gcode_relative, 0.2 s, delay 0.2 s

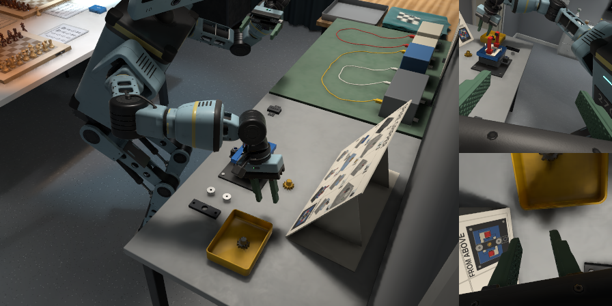R 581 -570 88, 26 -19 -95, -93 19 -30, 37. L 462 67 261, -27 -94 -21, -96 27 4, 110. Base. Camera 610 -1293 870, -13 74 -66, 98 18 0

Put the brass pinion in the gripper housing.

T1 G91 G1 X16.2 Y41.2 Z2.5 A4.0 B5.0 C0.6 S36.9
